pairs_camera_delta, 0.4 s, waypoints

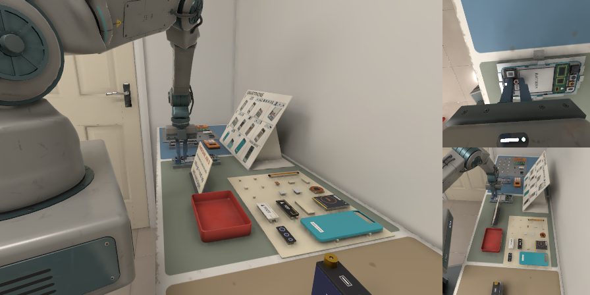R -152 34 898, -1 96 29, 97 -6 25, 12. Base. Camera 323, 1 -96 -29

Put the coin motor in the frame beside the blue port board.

position x=+0 y=-7 z=-2 | base forward=+0 left=+0 turn_left=+0.0
